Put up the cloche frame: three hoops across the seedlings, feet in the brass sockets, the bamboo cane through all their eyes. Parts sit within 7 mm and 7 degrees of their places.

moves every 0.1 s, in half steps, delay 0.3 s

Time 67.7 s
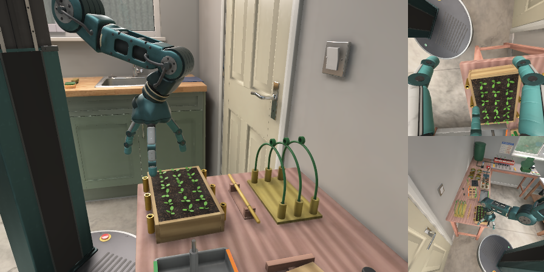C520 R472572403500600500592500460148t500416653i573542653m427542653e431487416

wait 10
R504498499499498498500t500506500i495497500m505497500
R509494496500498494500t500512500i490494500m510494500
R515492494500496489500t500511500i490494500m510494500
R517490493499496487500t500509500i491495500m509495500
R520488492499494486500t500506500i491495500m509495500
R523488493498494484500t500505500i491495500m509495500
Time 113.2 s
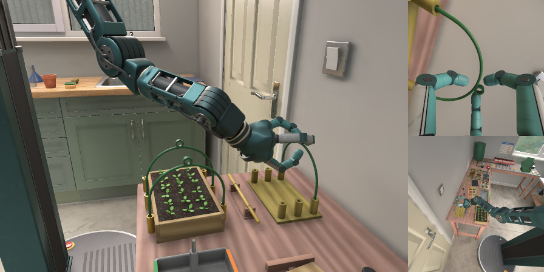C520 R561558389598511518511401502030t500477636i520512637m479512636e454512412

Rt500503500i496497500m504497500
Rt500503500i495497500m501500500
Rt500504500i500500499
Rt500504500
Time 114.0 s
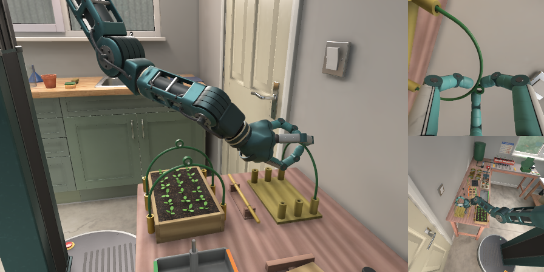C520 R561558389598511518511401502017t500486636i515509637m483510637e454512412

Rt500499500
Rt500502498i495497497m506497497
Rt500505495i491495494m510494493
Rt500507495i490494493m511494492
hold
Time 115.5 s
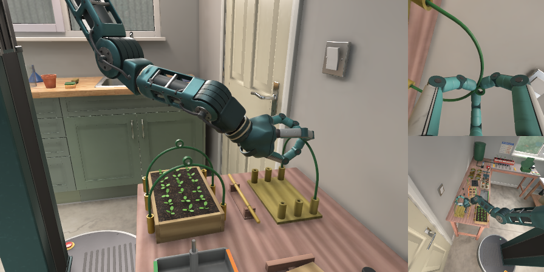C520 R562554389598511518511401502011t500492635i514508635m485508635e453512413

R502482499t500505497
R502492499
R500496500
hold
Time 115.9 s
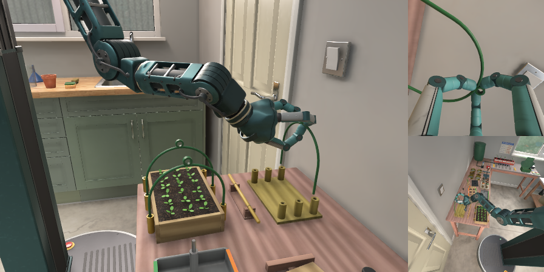C520 R561546389598511518511401502011t500492634i514508635m486508635e451514414

hold
hold
R493498509500506500500
R485494517499514498500
R476488527499522498500
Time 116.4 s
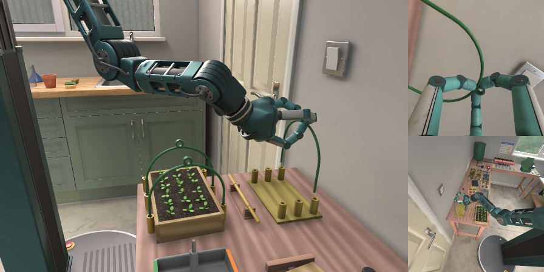C520 R561545389598511518511401502011t500492635i514508635m486508635e451514414

R470484533499526496500
R465484537499532496500
R463484538497536497500
R462484534499536496500
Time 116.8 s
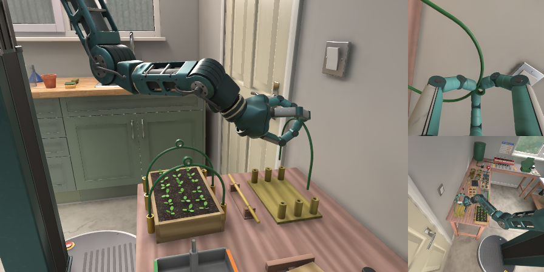C520 R559544392599511509511401501011t500492635i514508635m486508635e446518419

R461484532499536496500
R458486529499538496500
R455484528499538498500
R451486523499538498500
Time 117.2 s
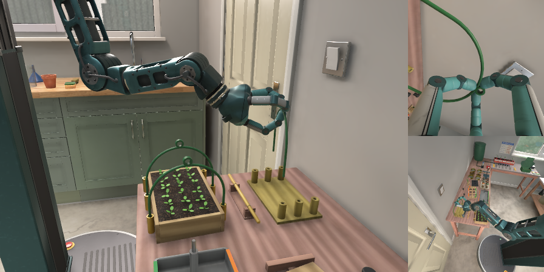C520 R551541399598509485509400501011t500492635i514508635m486508635e434523430

R449484518499538498500
R443486514501538497500
R437486510502538499500
R431484504501538502500
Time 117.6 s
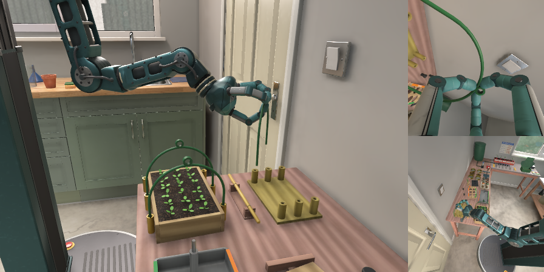C520 R542537404591507459508400499010t500492635i514508635m486508635e426525436

R423484500501538502500
R416488494501538502500
R409492488501538504500
R404496484503538503500
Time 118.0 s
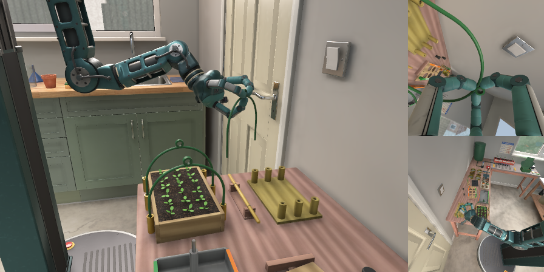C520 R528534405577508437507400497010t500492635i514508635m486508635e420526438

R400504481503536503500
R404518475503536503500
R414532472505536502500
R433546473504532500500
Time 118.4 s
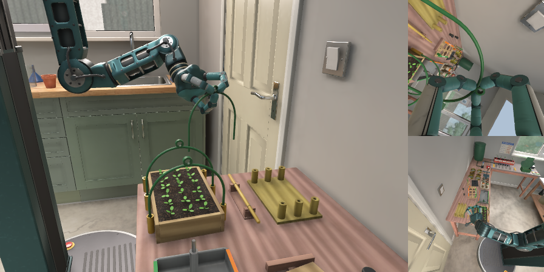C520 R509532403557510418508401494010t500492635i514508635m486508635e414526438

R454552475504526499500
R473546481504520499500
R486534486504512499500
R494520491502506499500
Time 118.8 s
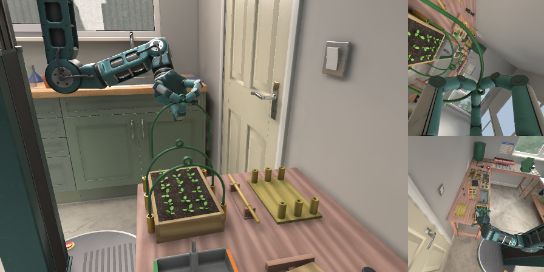C520 R490538398536513407507401489010t500492635i514508635m486508635e407526436

R499510496
hold
hold
R500500500
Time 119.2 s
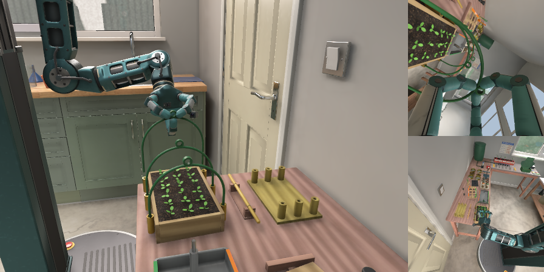C520 R486546394526514405504401487010t500492635i514508635m486508635e407526436

hold
R500500500500502500500
R501500502497504497500
R503502501495504493500
R503504501496504495500
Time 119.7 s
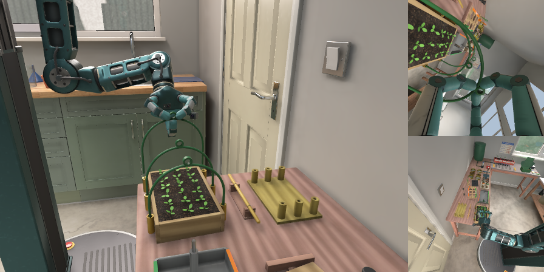C520 R486546394526514404504401486010t500492635i514508635m486508635e407526436

R500508500
R500512500i489494492m511495493
R500514500
R500512500
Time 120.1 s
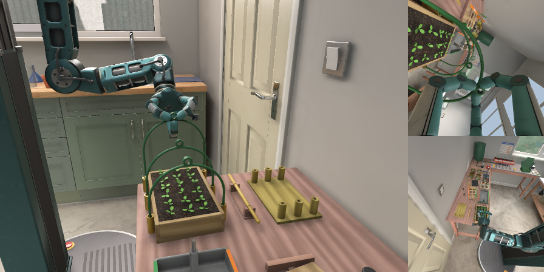C520 R486547394523511403501401489010t500492635i514508635m486508635e408526436

R500508500
R500506500t500501500i492496495m508497496
R500504500i492496495m508497496
R500502500t500502499i492496495m508497496
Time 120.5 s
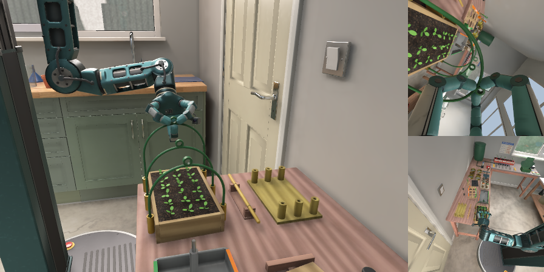C520 R486549394523511403501401489010t500492635i514508635m486508635e408526436

Ri492496495m508497495
Ri492496495m508497495
Ri492496495m508497495
R500502500i492496495m508497495
R500512500i492496495m508497495
R501524502502502499500i492496495m508497495
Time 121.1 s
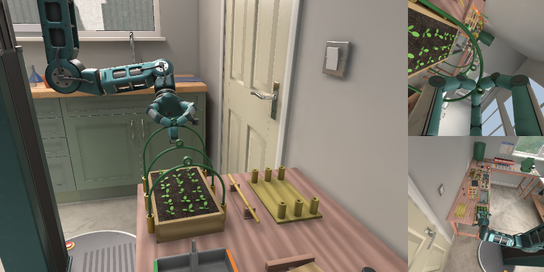C520 R486550394523511403501401489011t500491635i514508635m485509636e408526436

R501526502i492496495m508497495
R500524500i492496495m508497495
R500518500i492496495m508497495
R500510500i492496495m508497495
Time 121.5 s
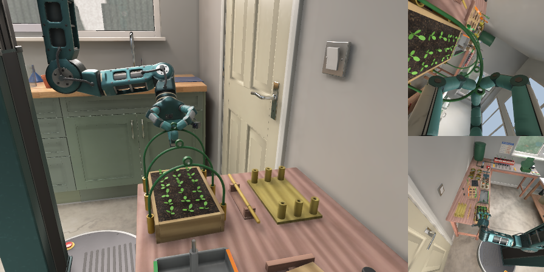C520 R486553394522512403501401488011t500491635i514508635m485509636e408526436

Ri492496495m508497495
Ri492496495m508497495
Ri492496495m508497495
Ri492496495m508497495
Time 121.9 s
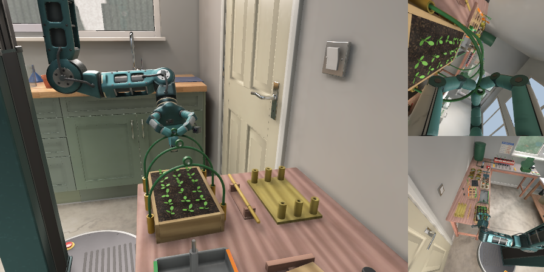C520 R486556394522512403501401488011t500491635i514508635m485509636e409526436

Rt500502499i494497496m506497496
Rt500501500i498499499m502499499
Rt500499500i501500500m499500500
Rt500498500
Rt500498500i501501500m499501500
Rt500497500i502501500m498501500
Rt500493500i505503500m495503500
Rt500490500i506504500m494503499
Ri504502501m497502500
Rt500495501i500500501m500500501
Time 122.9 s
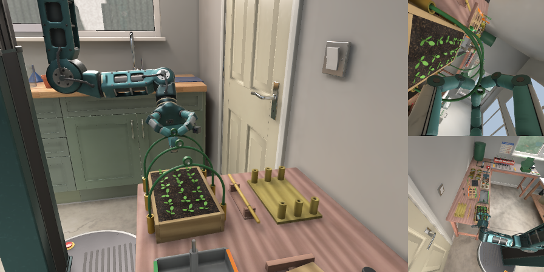C520 R486556394523512403501401488016t500489636i516509636m483510637e409526436

R500500504m503499501
R499500524502502499500
R502500542507506497500
R516504545516512492500
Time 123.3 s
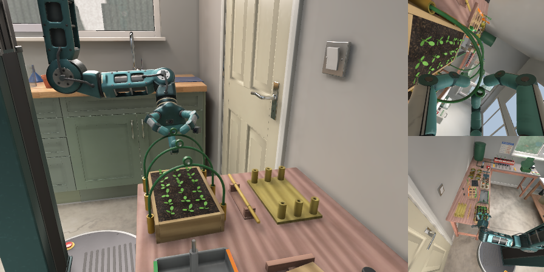C520 R486556394523512403501401488030t500479636i521512636m478512636e409526436

R531510535523518487500
R539516523526520485500m500500499
R539518512529522486500
R537518507528522485500
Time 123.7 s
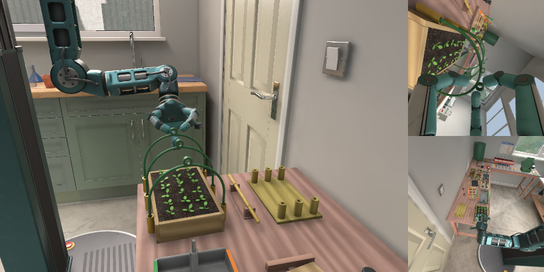C520 R486557400520515403499401485028t500478637i519511637m480511637e412526437

R536518505528524485500
R535518508528524485500
R533518508526524485500
R531518507526522485500
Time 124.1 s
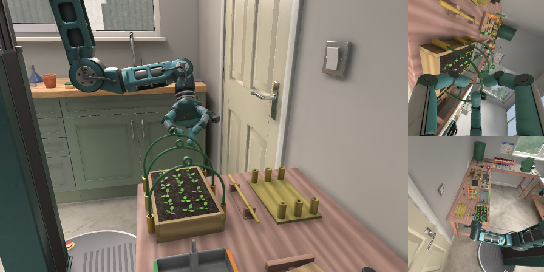C520 R495561405507534406483408465028t500478637i519511637m481511636e423526439

R528516506526522485500
R526514505526524485500
R526514505526526483500
R526516505526524483500
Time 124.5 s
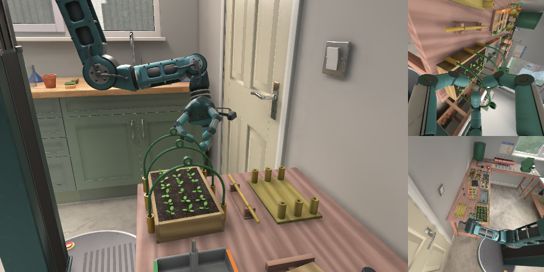C520 R501565407495551414466418453028t500478637i519511637m481511636e433524440

R525514503526524483500
R522512502526524485500
R522510500526524485500
R519510499526524483500
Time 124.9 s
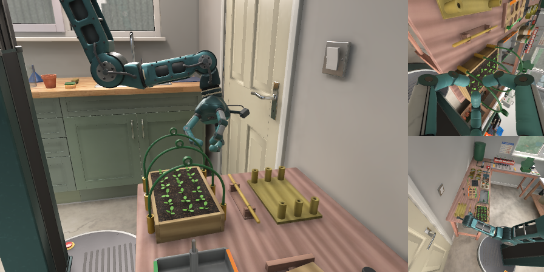C520 R507569408488567427449433447028t500478637i519511637m481511636e439522438

R521508498526526483500
R518508497525526486500
R517508495525526486500
R515506494526524483500
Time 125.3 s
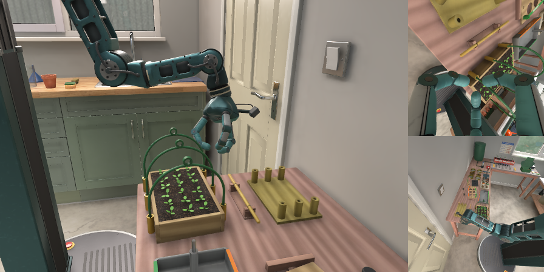C520 R511572409485581444432450446028t500478637i519511637m481511636e442521436

R513502490526524483500
R513502489524524484500
R512500487524526484500
R509498486526526483500
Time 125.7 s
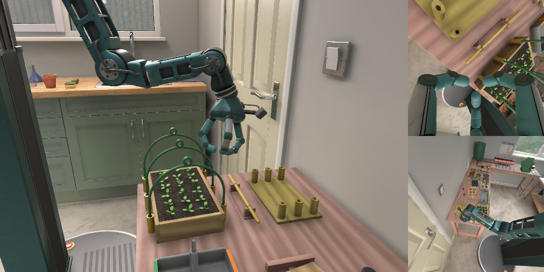C520 R515574408485592463418467453028t500478637i519511637m481511636e444520432

R508498482526524483500
R505506479524522484500
R503516480523522487500
R500526485516516492500
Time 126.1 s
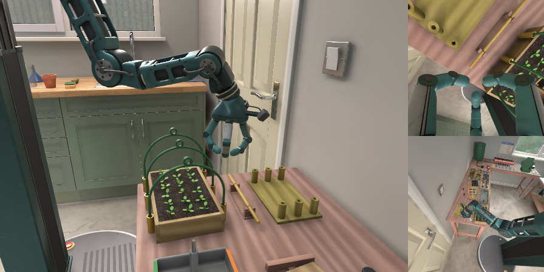C520 R517574406491598482408485464028t500478637i519511637m481511636e443520429

R501532491509508494500
R501526497
R500514500
R500504500
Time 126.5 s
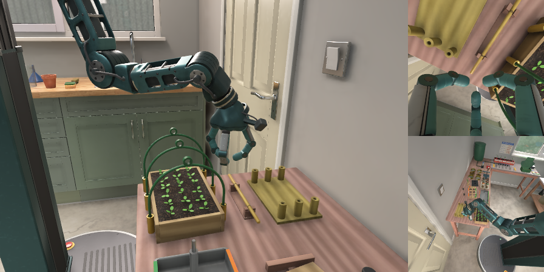C520 R519577403499600499403498477028t500478637i519511637m481511636e441521425

R500502500500500500500
hold
hold
hold
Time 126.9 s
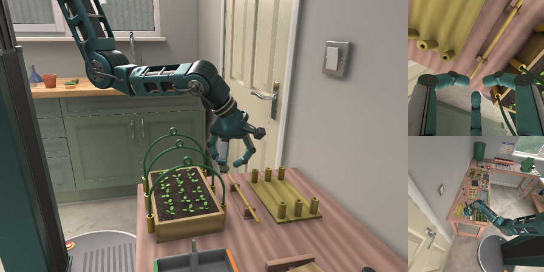C520 R519581403500600500402500478028t500478637i519511637m481511636e441521425

R500514500t500501500i499499500m501499500
R501530497t500503498i496498498m503498498
R501536497t500502500i498499500m502499500
R501530497t500501499i498499499m502499499
R501518497t500504498i494497497m505497497
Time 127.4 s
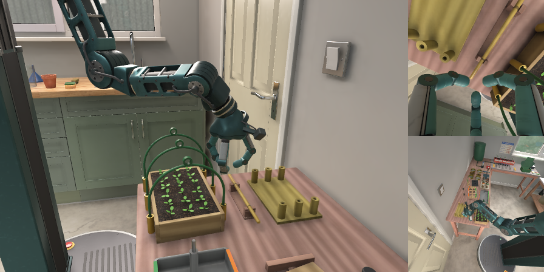C520 R519582402500600500402500478027t500478637i519511637m481511636e441521425

R500510500t500499500i499500500m500500501
R500506500t500503499i496498498m504498499
Rt500500501i502501502m499501502
Rt500502500i498499500m502499500
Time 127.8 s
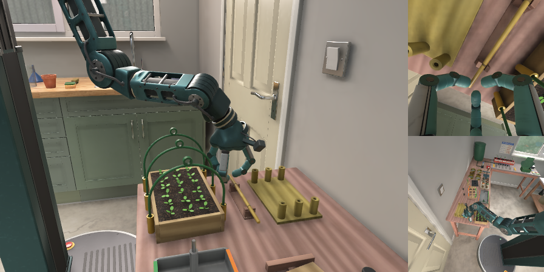C520 R519588402500600500402500478021t500481635i516509635m484509635e442520425

R500500500t500499502i502501502m499501502
hold
Rt500499501
Rt500503500i498499500m502499500
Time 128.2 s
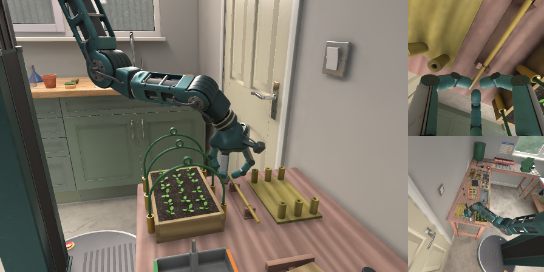C520 R519589402500600500402500478017t500483635i514508635m486508635e442520424

Rt500506500i496498500m504497500
hold
Rt500500499i496498500m504497500
Rt500499499i496498500m505497500
Ri496498500
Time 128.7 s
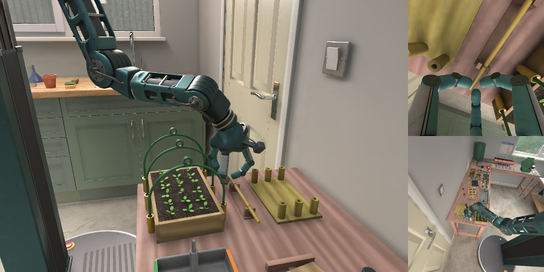C520 R519589402500600500402500478015t500484637i514508636m486508637e442520424

Ri496498500m505497500
Ri496498500m505497499
Ri496498500
Rt500504498i496498497m505497496
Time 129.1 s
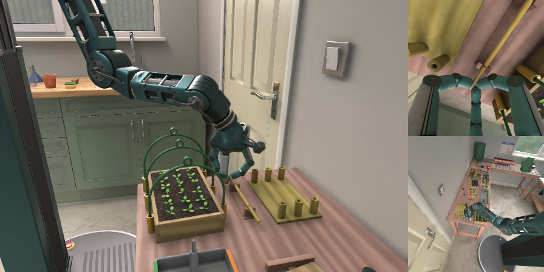C520 R519589402500600500402500478008t500484636i509505636m491505637e442520425

Ri496498496
Rt500505498i495497496m505497495
Ri495497496m506497495
Rt500506497i494497495m507496494
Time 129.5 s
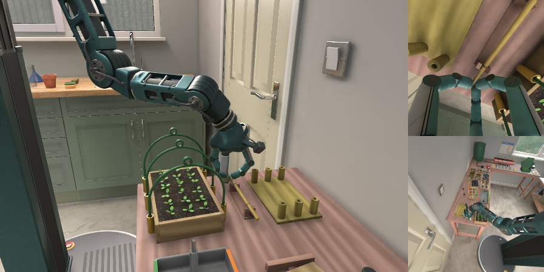C520 R519589402500600500402500478004t500484636i507504637m494504638e442520425

Ri493496495
Rt500507496i493496494m508495493
Ri492495494
Rt500508496i491495493m509495492
Ri491495492m510494491
R500496500
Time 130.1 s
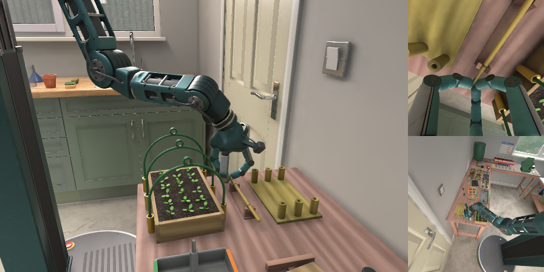C520 R519589402500600500402500478003t500485636i507504637m494504637e442520424

R500480500t500509495i490494491m511494490
R500460500
R500454500t500510494i488493490m512493489
R500460500i488493489m513492488
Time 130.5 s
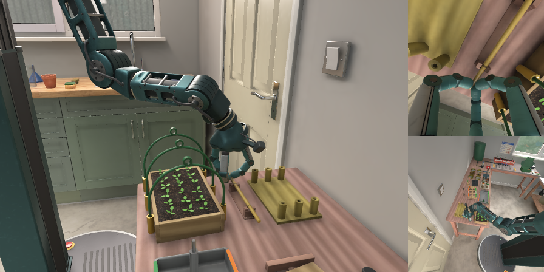C520 R519588402500600500402500478003t500485636i507504637m494504637e442520425

R500474500t500511493i487493488
R500488500i487492488m514492487
hold
Rt500512492i486492486m515491485
